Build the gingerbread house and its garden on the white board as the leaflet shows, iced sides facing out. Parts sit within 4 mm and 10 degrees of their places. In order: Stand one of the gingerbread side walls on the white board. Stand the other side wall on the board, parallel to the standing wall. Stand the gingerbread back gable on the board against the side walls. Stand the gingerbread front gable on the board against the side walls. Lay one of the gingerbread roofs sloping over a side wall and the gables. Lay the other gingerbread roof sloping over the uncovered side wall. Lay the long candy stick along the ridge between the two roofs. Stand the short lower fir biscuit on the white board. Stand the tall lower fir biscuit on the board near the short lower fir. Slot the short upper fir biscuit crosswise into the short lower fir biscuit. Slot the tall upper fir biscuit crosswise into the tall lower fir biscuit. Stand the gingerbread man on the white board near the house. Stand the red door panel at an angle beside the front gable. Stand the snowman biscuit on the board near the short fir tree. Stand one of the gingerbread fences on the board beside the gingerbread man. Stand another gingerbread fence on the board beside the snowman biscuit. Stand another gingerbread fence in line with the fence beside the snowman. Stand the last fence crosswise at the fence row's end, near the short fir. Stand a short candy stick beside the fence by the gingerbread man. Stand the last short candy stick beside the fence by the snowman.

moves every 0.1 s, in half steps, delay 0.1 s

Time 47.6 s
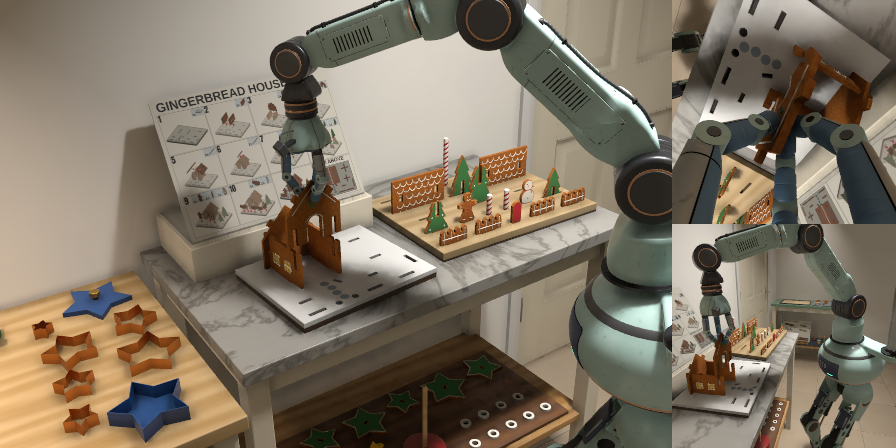C526 R485641573505600493442508581003t500487646i506505645m494505645e563557553

hold
hold
R499500503
R499502503499500498500
R499506503
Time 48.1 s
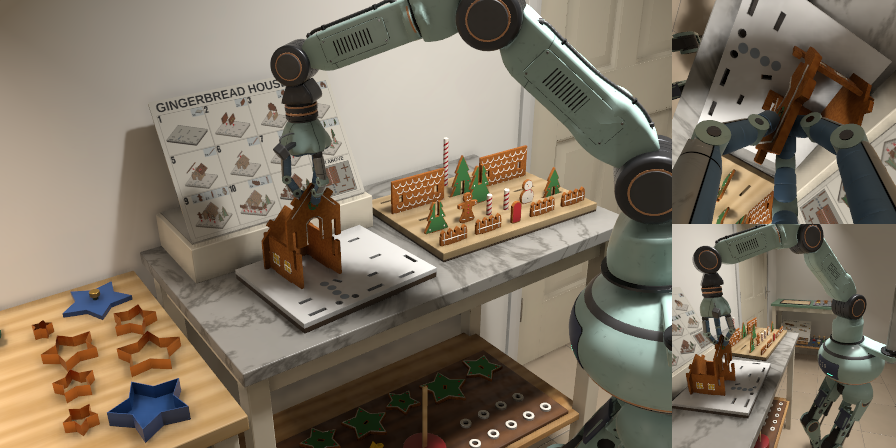C526 R485642573505600493442509581003t500487646i506505645m494505645e563557553

R501510502
R500510500
R500510500
R500512500
R500512500
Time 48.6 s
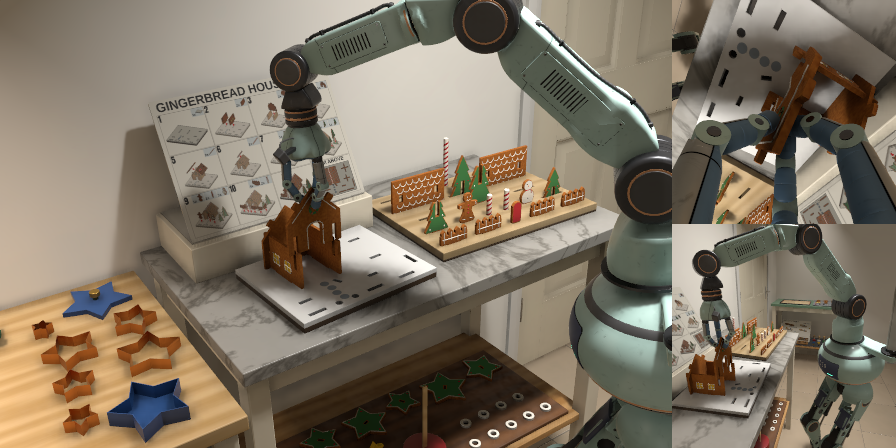C526 R485645573506600493442509581003t500487646i506505645m494505645e562558554

R500510500
R500510500
R500510500
R500510500
R500512500
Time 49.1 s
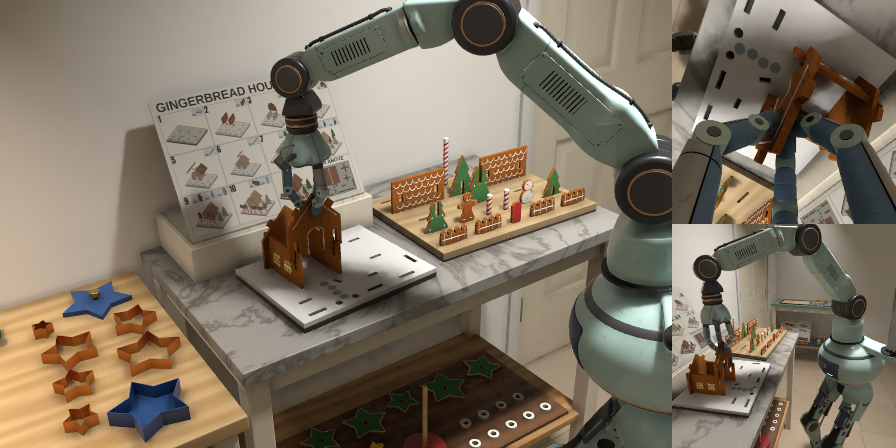C526 R485648573506600493442509581003t500487646i506505645m494505645e562559554

R500512500
R500512500
R500512500
R500512500
R500510500
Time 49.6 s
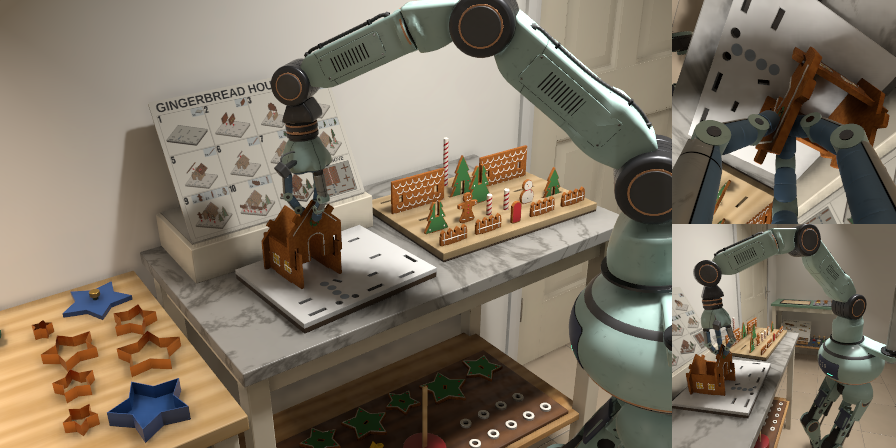C526 R485651573506600493442509581003t500487646i506505645m494505645e561560554

R500510500
R500510500
R500510500
R500510500
R500512500
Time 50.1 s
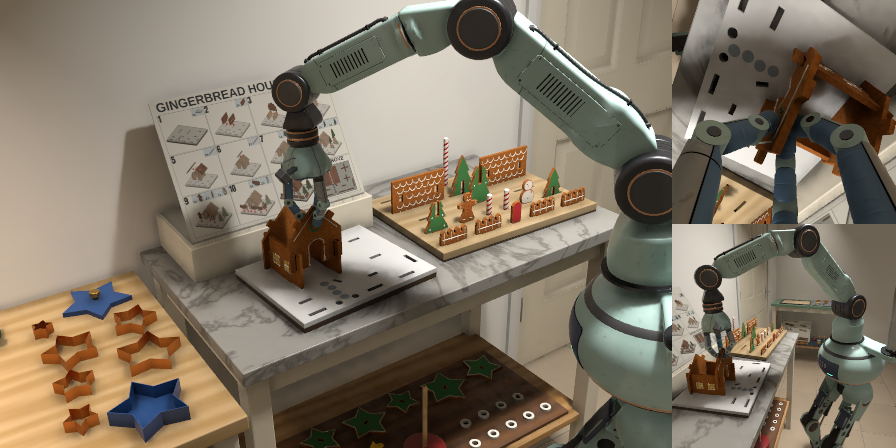C526 R485654573506600493442509581003t500487646i506505645m494505645e560561554

R500512500
R500510500
R500510500
R500512500
R500512500
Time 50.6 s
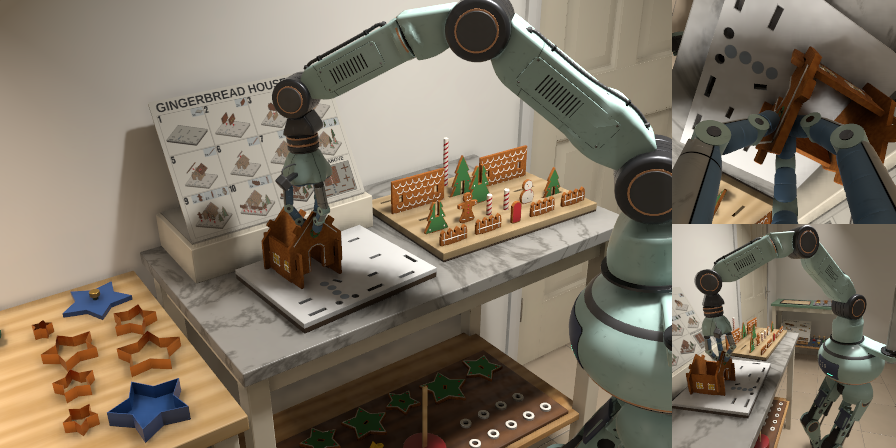C526 R485657573506600493442509581003t500487646i506505645m494505645e559562554

R500512500
R500510500
R500510500
R500510500
R500510500
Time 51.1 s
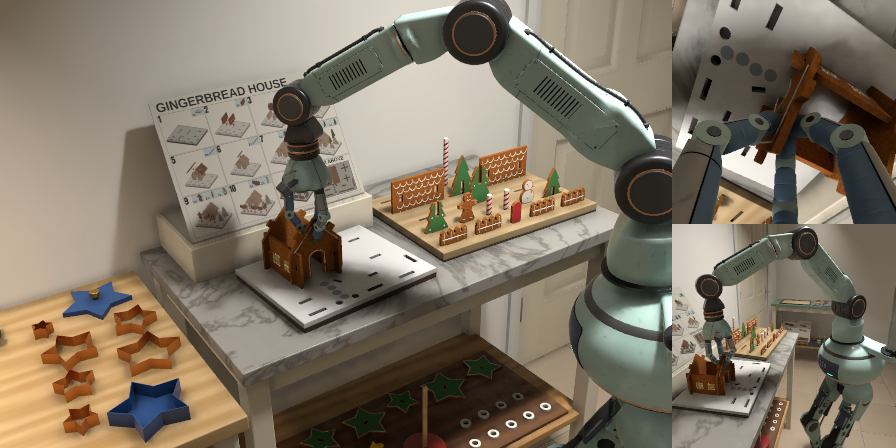C526 R485660573506600493442509581003t500487646i506505645m494505645e558563555

R500510500
R500508500
R500504500
hold
R500502500
hold
Rt500509495i493494495m507494495
Rt500503497i500498498m500498498
Rt500496500i508502501m493503501
Rt500494500i510504502m490504502
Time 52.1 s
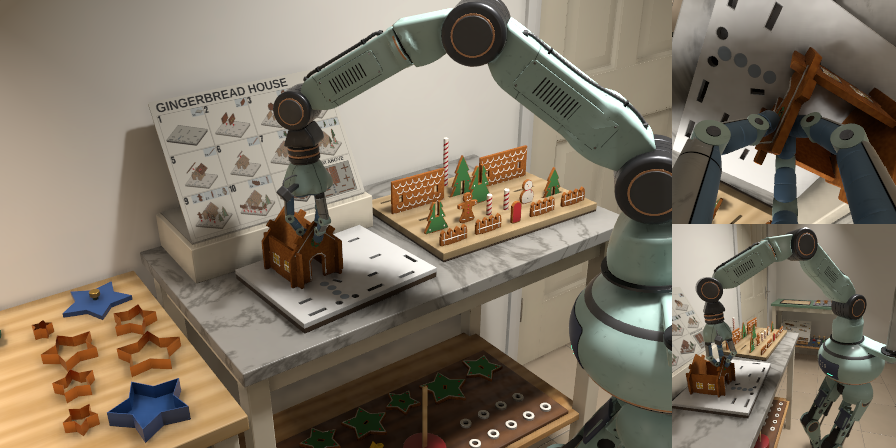C526 R485662573506600493442509581004t500487646i506505645m494505644e558564555

Rt500494501i511504503m489504503
Rm493503502
Rt500499500i502501500m498501500
hold
R500490500m501500500
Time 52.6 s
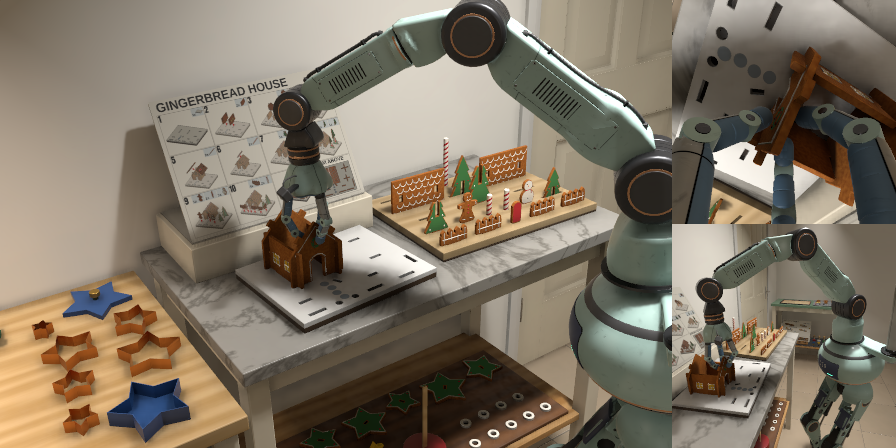C526 R485662573506600493442509581024t500480647i517510647m483510647e558564555

R498470501
R499450506
R501438509500498500500
R514442527500496500500
R533452552500490500500
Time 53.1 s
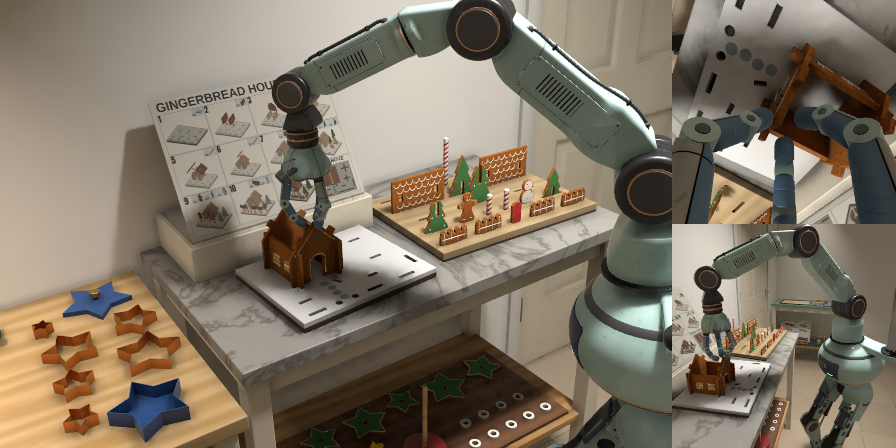C526 R485653574505600493442509581022t500481646i516509646m484510647e560561555

R556466578499480503500t500497500i503502500m497501500
R574482597499468503500
R583496608501460504500
R587508610501456504500
R585514607502456503500
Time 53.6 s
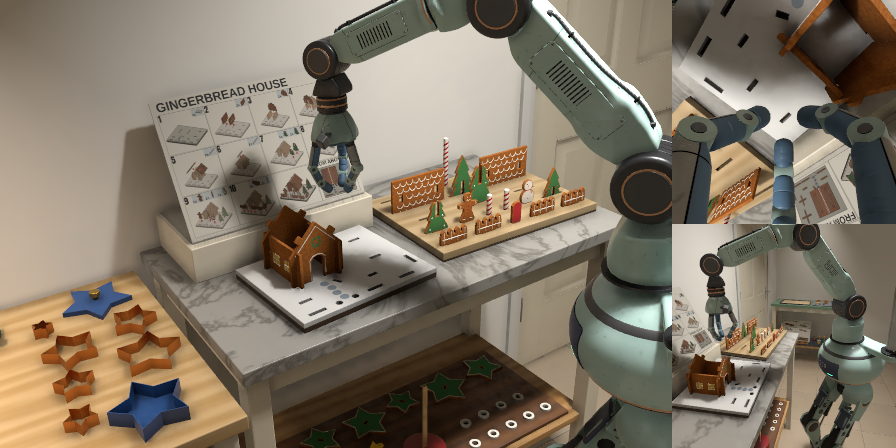C526 R500645596504600493425507565028t500478646i519511646m481511647e571553562

R586518608503454505500
R585520607503454505500
R587522606504454502500
R587524606506454501500
R584524605506458501500
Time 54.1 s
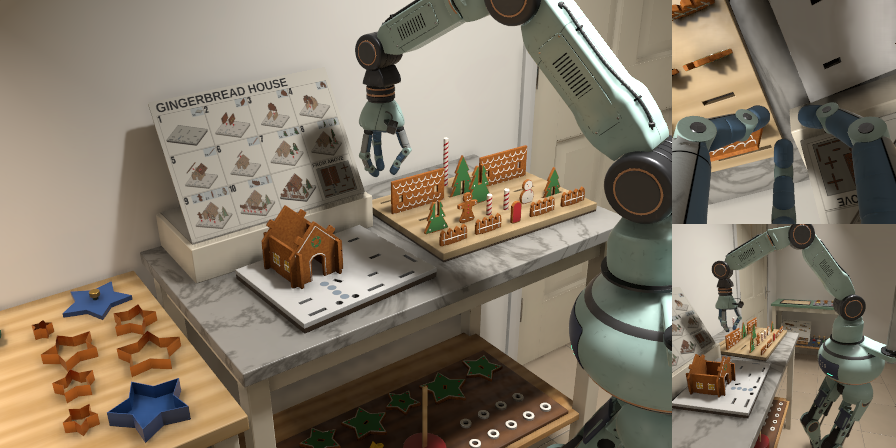C526 R524650626501600496404502528028t500478646i519511646m481511647e580552573

R577524595506466501500
R564522582503478501500
R546524561502488499500
R525530534
R509524513
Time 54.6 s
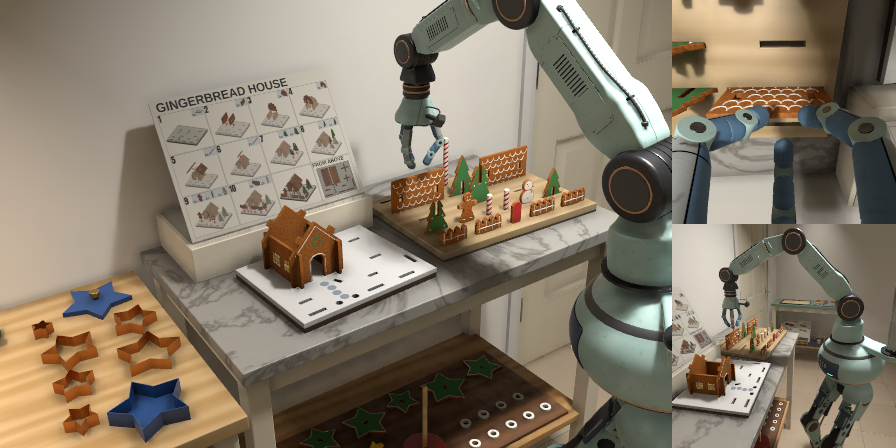C526 R542657650500600498400500502028t500478646i519511646m481511647e586557585

hold
R500502500
hold
hold
R499524498501500502500
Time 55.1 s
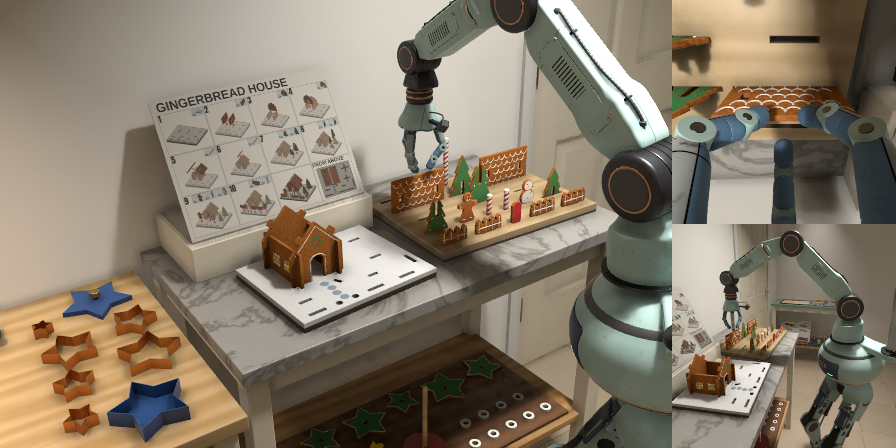C526 R543660652500600499400500502028t500478646i519511646m481511647e586558587

R501546497
R500548500
R500538500t500505500i496498500m505498500
R500522500
Rm505498500
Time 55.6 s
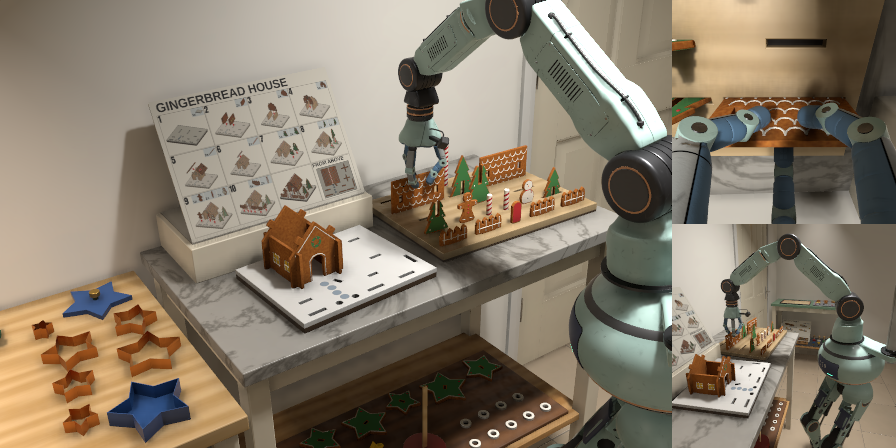C526 R543670652500600499400500502025t500480646i518510646m483510647e584561589

Rt500505500i496498500m505497500
Ri496498500m505497500
Rt500504500i496498500m505497500
Rt500505500i496498500m505497500
Rt500499500i496497500m500499499
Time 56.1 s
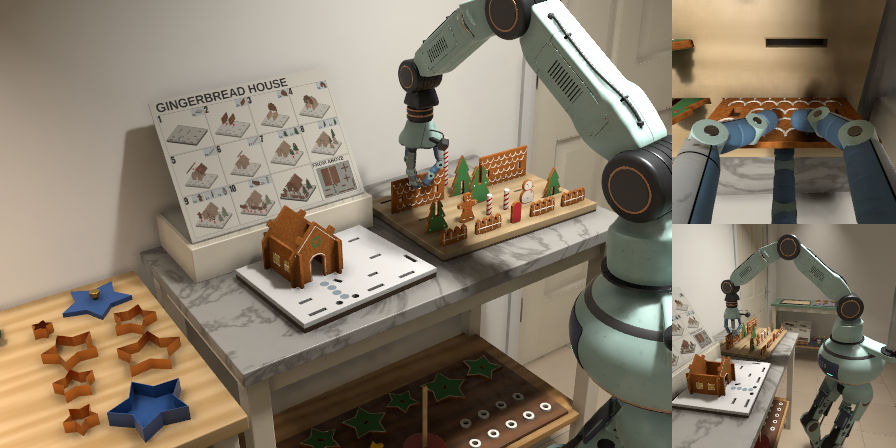C526 R543670652499600499400499502013t500486647i513508647m488507648e584562589

Rt500499500i495497500
Ri495497500
hold
Rt500506498i494497496m508496496
Rt500510495i488494491m515492492
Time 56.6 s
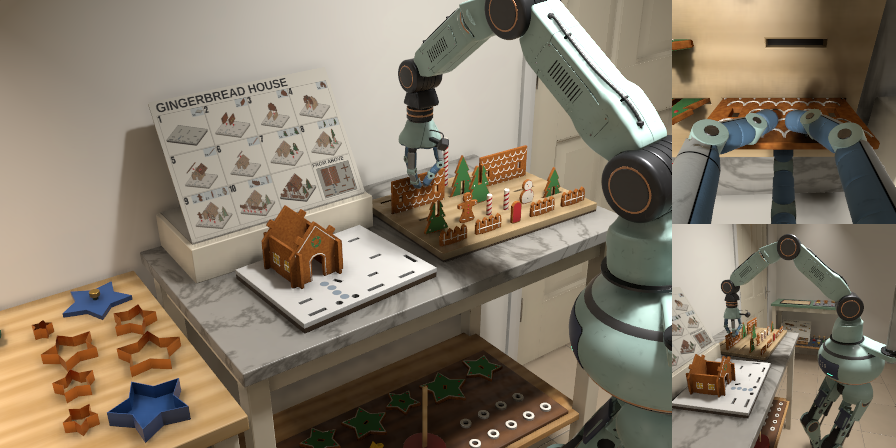C526 R543670652499600499400499502011t500485647i509504648m487507647e584562589

Rt500513493i484492488m519490489
R500498500i486494490
R500484500i487496493m518490489
R499466498
R499446498m517489490
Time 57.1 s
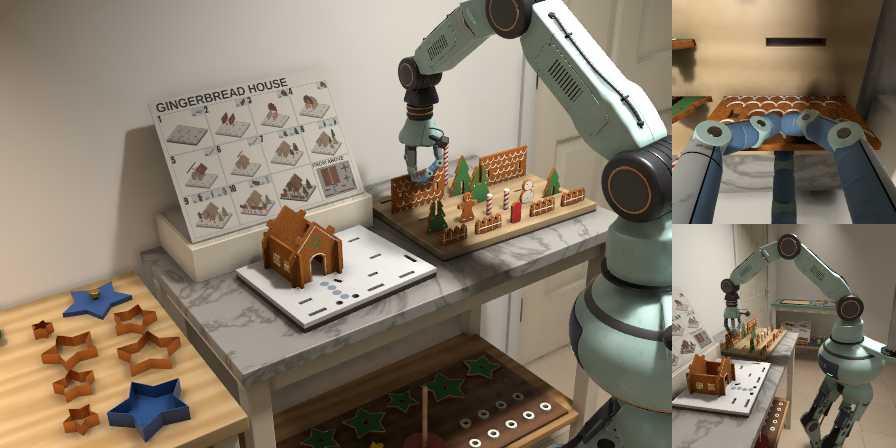C526 R543668652499600499400499502003t500490645i506501644m489506646e584561589

R497430495i488497493
R483410478498508504500
R465400456496516508500
R447404437492528513500t500509496m517489489
R434416424485538517500
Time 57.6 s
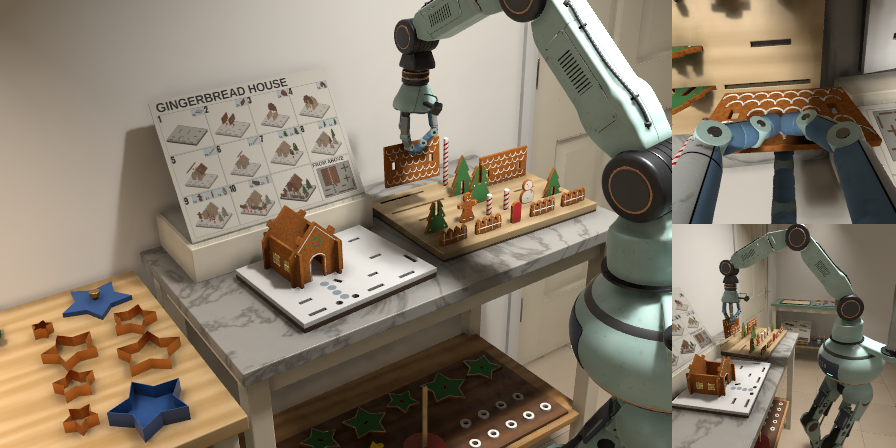C526 R538645645495600498401495510003t500490645i506500644m489506647e587553581

R422428418479546519500i487498493m517488488
R416440412475550520500
R412454410474552518500
R408464408471552518500i487499493
R402476407467552515500
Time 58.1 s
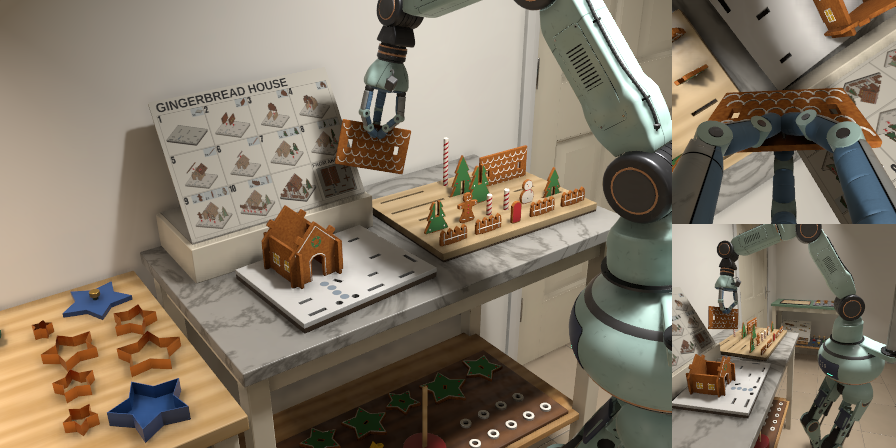C526 R515628621475596485417487554003t500490645i506501644m489506647e588545570

R402488407465550512500
R401502408462550509500
R404516408460550508500i487500494
R403534411457548505500
R407550413458546502500
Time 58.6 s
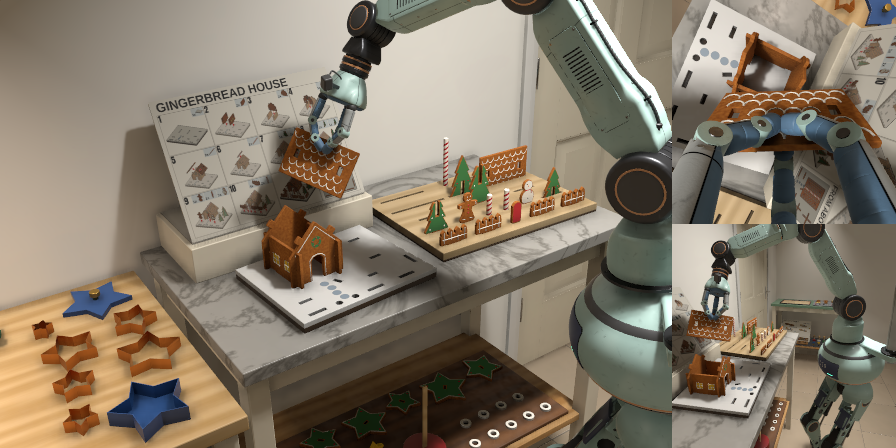C526 R489627595458585470452507587003t500490645i506501644m489506647e583546564

R413570422462540502500
R428582433468532500500
R454586454478522500500
R479578476488512501500
R499556496
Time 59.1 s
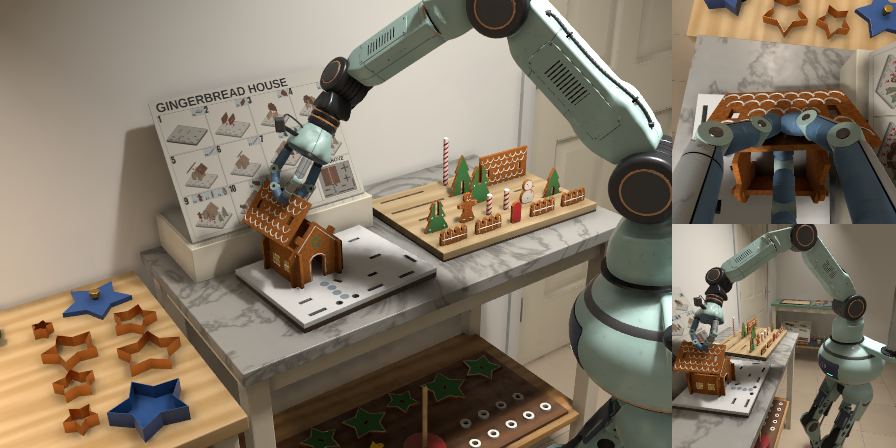C526 R471646577448576461478533592003t500490645i506501644m489506647e570555564

R510536508i487501494m517487487
R510518508
hold
hold
hold
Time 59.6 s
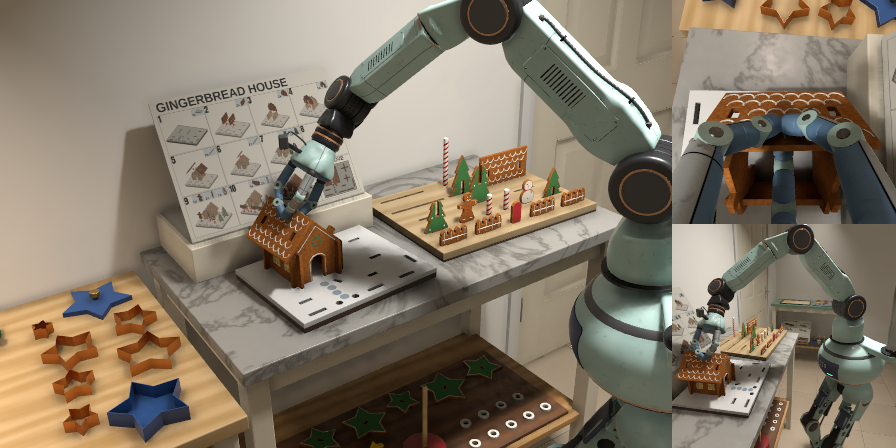C526 R472652577448576460479534592003t500491645i506501644m489506646e568558565

R503502501498502501500
R504504502496504505500
R505504504496504505500
R506506505
R508508504498500501500
R508508504i487502495m518486487
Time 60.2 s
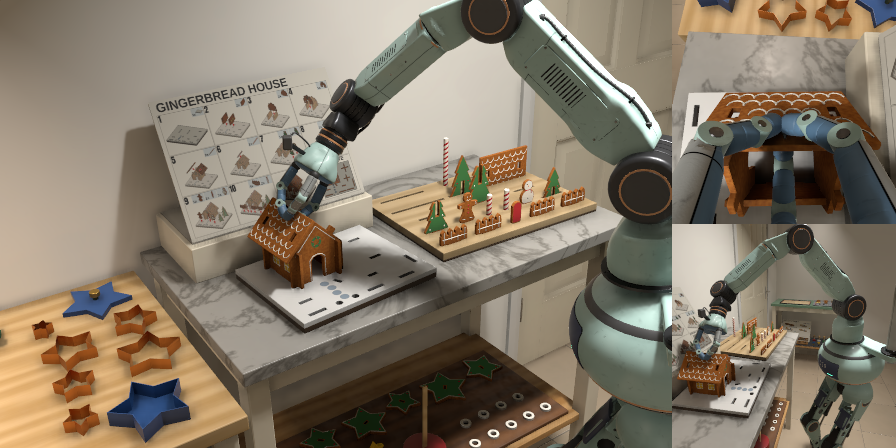C526 R473653578445573460480535592003t500491645i506501644m489506646e569557566

R506508505
R506508505
R506508505t500509495i487495492m518490490
R505506504
hold
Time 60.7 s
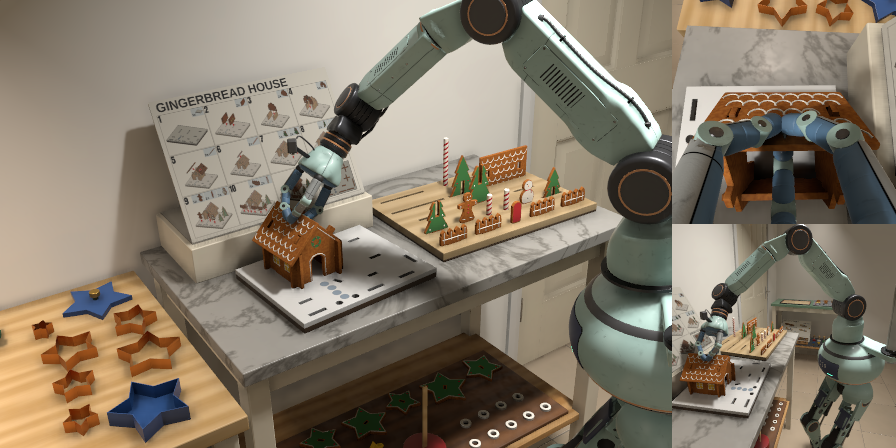C526 R475656580445573460480536591003t500491645i506501645m488506647e569558567

hold
R500500500
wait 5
Rt500505498i492498496m510494495
Rt500501500i499500500m501499500
Rt500498500i502501500m498501500
Rt500496500i503502500m497502500
Rt500493500i508506500m495503499
Rt500492500i509508501
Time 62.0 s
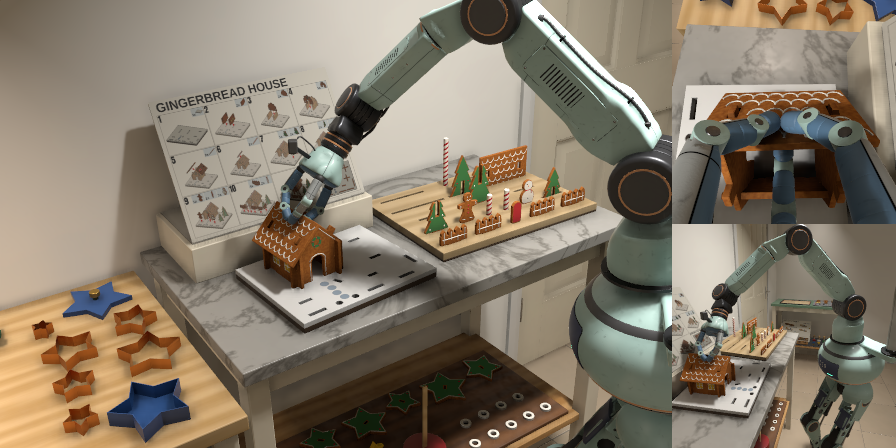C526 R475656580445573460480536591009t500487646i509501645m486508647e569558567

Rt500493501i508508502
Rt500498501i504504502m499501500
R505492504i501502501
R517478510
R534464521
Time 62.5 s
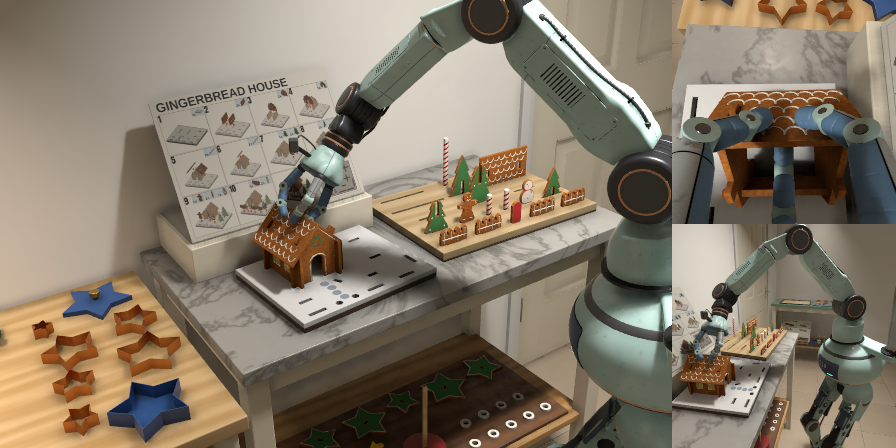C526 R476655580445573460480536591023t500481647i517509647m483510647e569558567

R551454533498502501500
R572452545494510499500
R596460558489520498500
R610474565481532501500
R614486565475544502500
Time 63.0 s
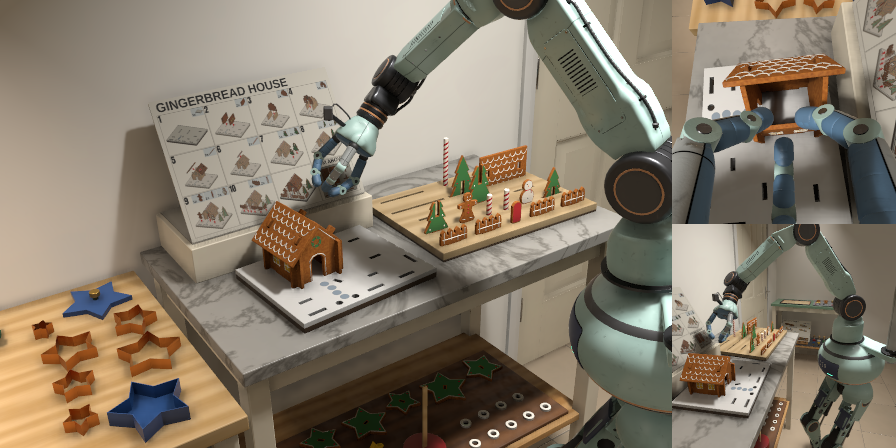C526 R494643593440570462490541591023t500481647i517510647m483510647e581549568

R616492566472552502500
R614498565471558503500
R616502564470562506500t500489500i509505500m491505500
R613504563471564508500t500477500i519511500m481511500
R611508563472564509500t500467500i529517500m472516500
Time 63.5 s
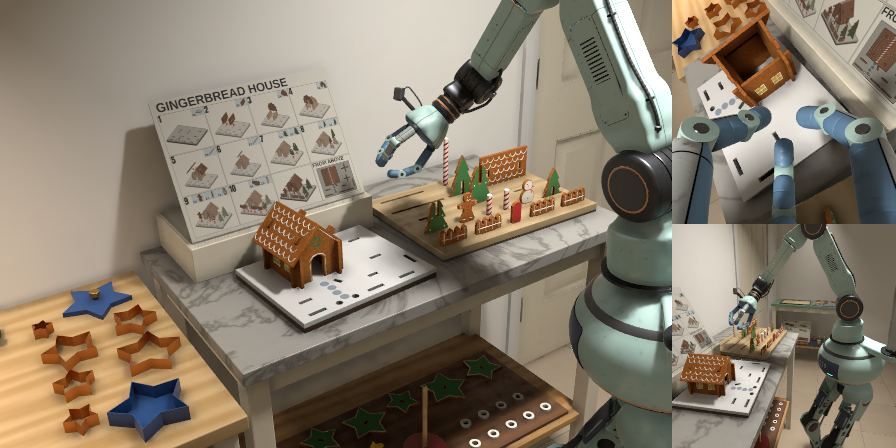C526 R525642612421559481532564570031t500476647i520512647m480512647e598541569

R609510561473562511500t500463500i533519500m467519500
R611510563475564510500t500462499i535520499m465520499
R609510564476566511500t500469499i528516499m471517499
R607514560477566513500t500482499i518510499
R605516562479566512500i508505499
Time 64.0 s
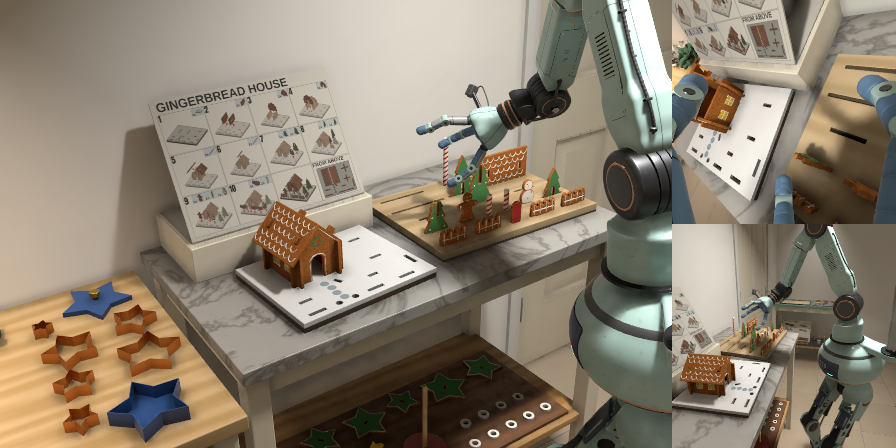C526 R555643631415549519553581525139t500422647i566538647m433539647e610539571

R603516565482566512500t500498500
R600516565483566514500
R601518567485566513500
R599518570486566515500t500501500
R596522577487562513500t500501500
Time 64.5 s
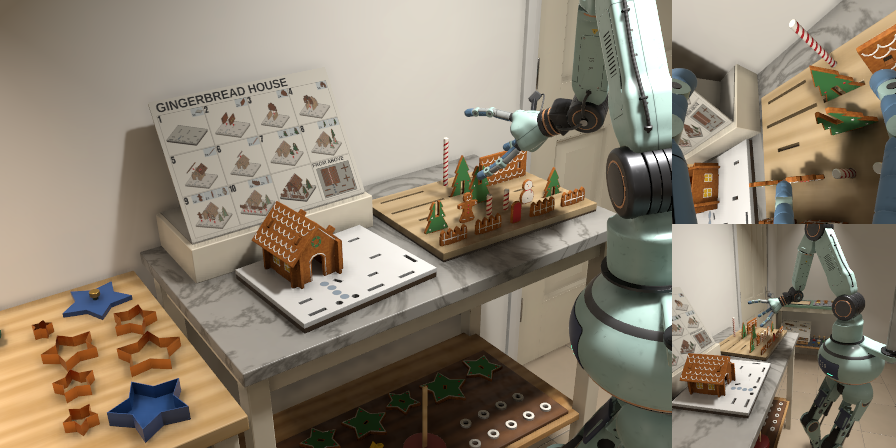C526 R584648650433546558542588479142t500417647i571541647m429541647e617540576

R592526585491554511500
R578528585493540507500
R550532580495526503500
R523530569498514501500
R499524552
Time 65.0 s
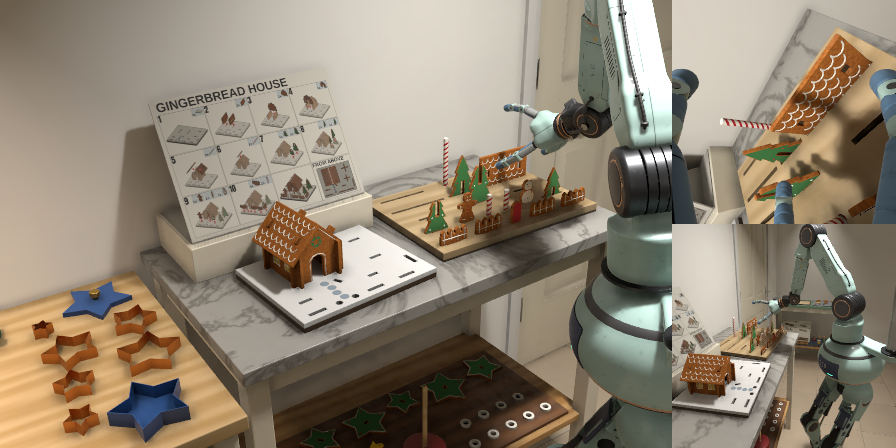C526 R604655672455546576523589460142t500418647i571541647m429541647e622546587

R490516531
R492508513
hold
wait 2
Rt500496498i504502498m497502498
Rt500487492i512507493m489506493
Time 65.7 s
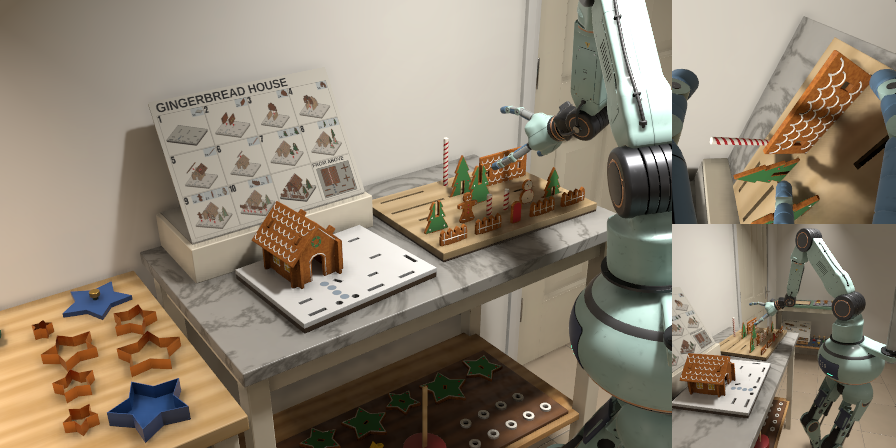C526 R603658678456546577523589460142t500418647i571541647m429541647e621550592

Rt500479486i519511487m481511487
Rt500477483i521512484m479512484
hold
hold
hold
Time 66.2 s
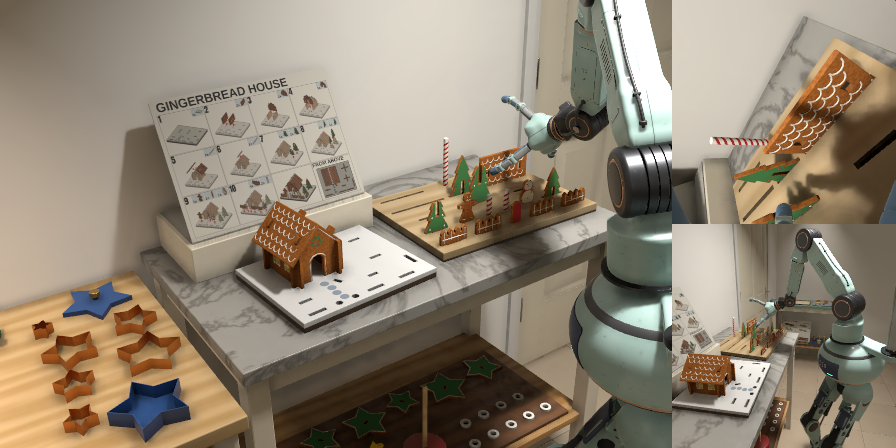C526 R603658678456546577523589460142t500393629i592553632m408553632e621550592

hold
R488512518500502500500t500505504i496498503m505497504
R479522536
R476526543i496497503
R478522539t500505504i496497502m504498502
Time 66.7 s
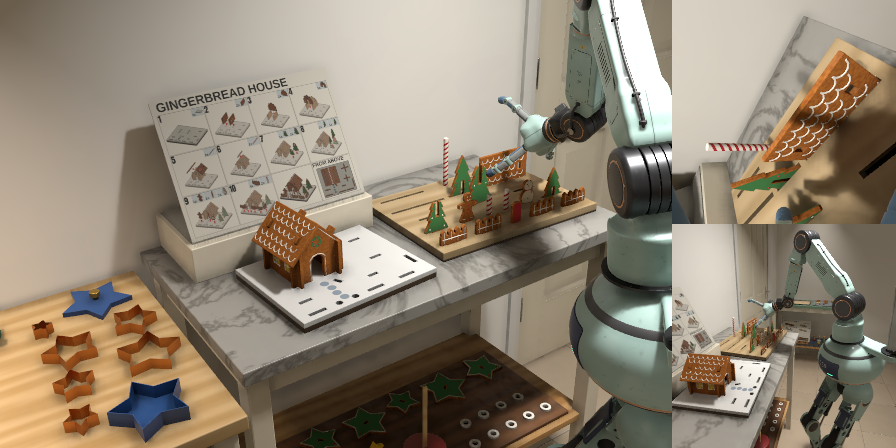C526 R601660681456546577523589460142t500394630i592554631m409553632e620553595

R480520535i496498502
R483518531t500504502i498499501m502499501
R486516526t500507504i494497505m507496505
R489512520t500506505m505497505
R493506512t500509507i490494508m510494508
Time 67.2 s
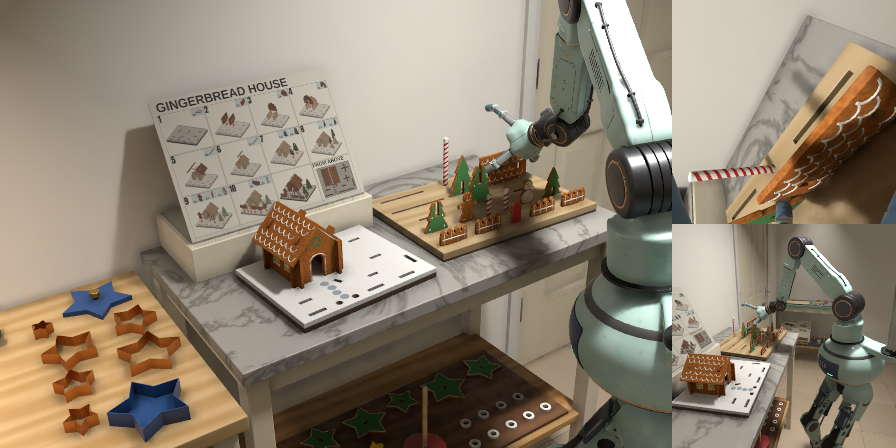C526 R595666691456546577523589459142t500401635i587550634m413550635e617559602

R496502505t500508507i488493509m510494508
Rt500510507i497498503m501499501
R499500503t500499499i496498502m505498502
Rt500500499i491496504m510495505
Rt500503499i486492506m515492507
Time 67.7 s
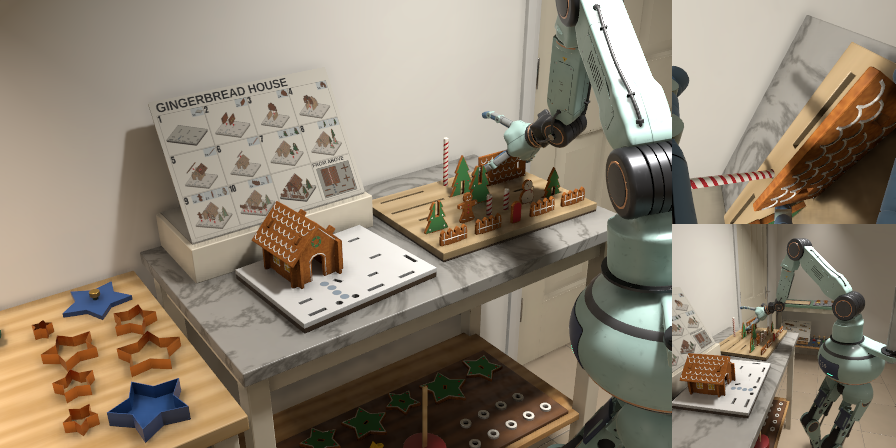C526 R595667692456547577523588459142t500413644i583547640m417547639e616561603

Rt500507502i483491507m517491508
Rt500506502i484492507
Rm517493508
hold
hold
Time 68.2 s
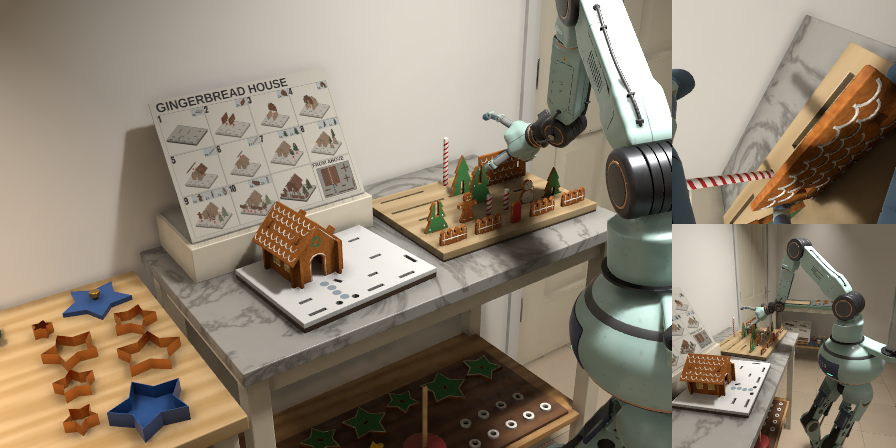C526 R595667692457547577523588459142t500417644i580543640m418544640e616561603

R499498498
R503498493
R502490496i484495507
R502480499
R502468499
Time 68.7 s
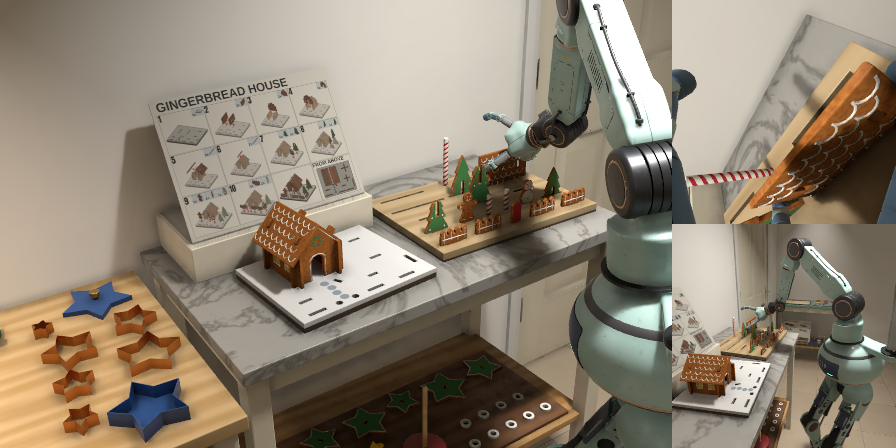C526 R595666691456546577523589460142t500418644i581541640m419542641e617560602

R501454497
R497432492501498502500
R490412482501494502500
R474404462498484501500
R458406442497474502500
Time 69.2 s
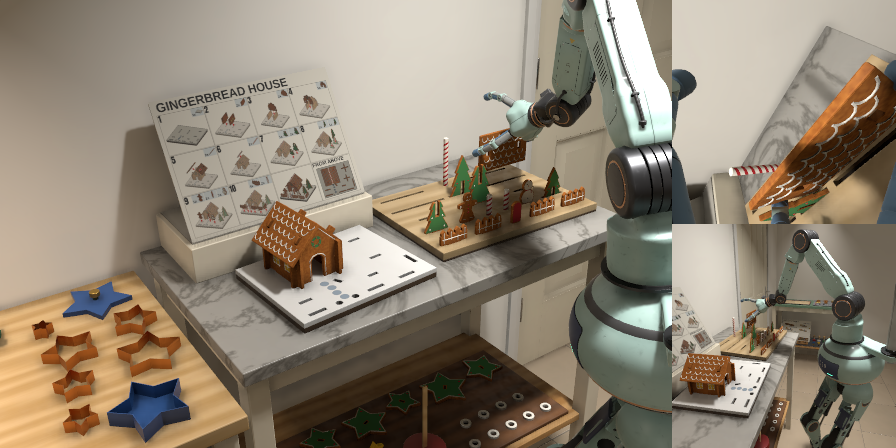C526 R594651689454545576523589461142t500418644i581541641m419541641e617550592

R440422427493460505500
R428442419491450504500
R421462413489442502500
R416476412487436499500
R411488413487436495500
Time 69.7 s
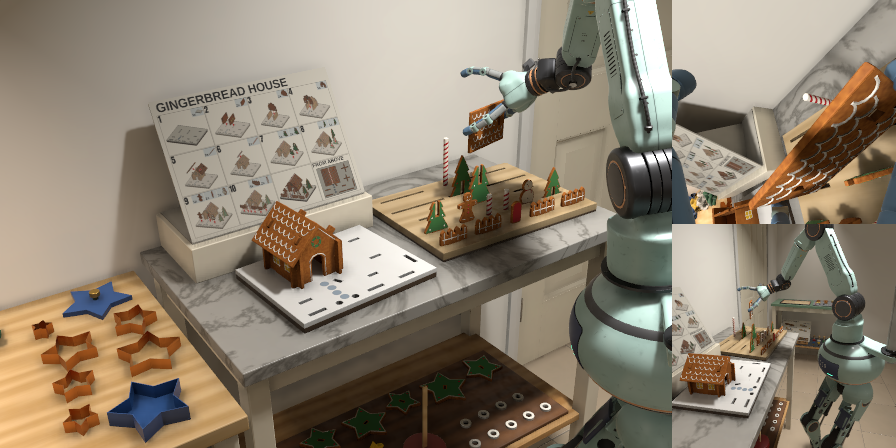C526 R577632668429548551535588466142t500418644i581541641m419541641e617539575

R407494413486438490500
R403500414487438487500
R401506415489440483500
R399512416493444478500
R400516418496446476500
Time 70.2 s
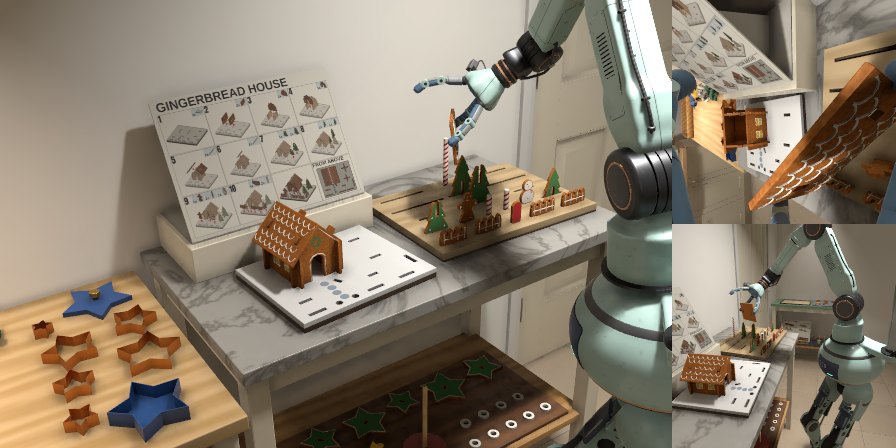C526 R552631643420560500559579484142t500418644i581541641m419541641e611540574

R398520417499450474500
R399522419502454472500
R397522420507456471500
R397524420512460472500
R396528419519464470500
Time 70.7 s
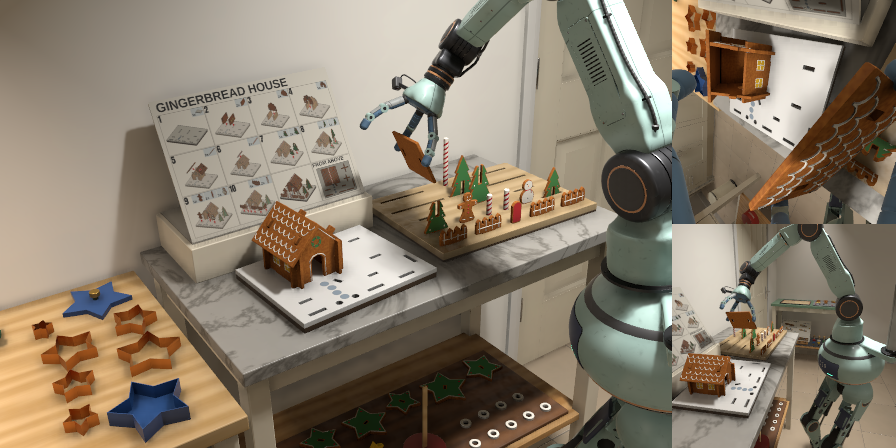C526 R525637619446578469578560516142t500418644i581541641m419541641e596543573

R397528420522468473500
R398530422524472479500
R398534422525476483500
R402536427523482487500
R407538431517488493500
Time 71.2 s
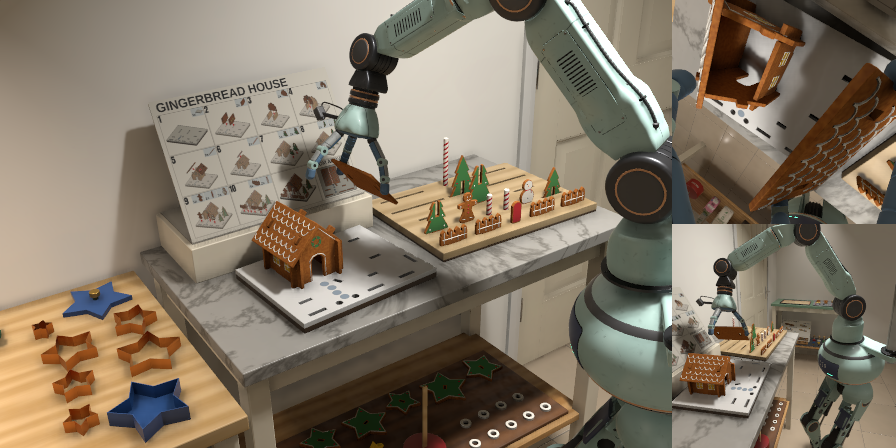C526 R498646597475594476580534550142t500418644i581541641m419541641e578550565

R423538444511494498500
R445534458506498498500
R463528474
R477522484
R490512492
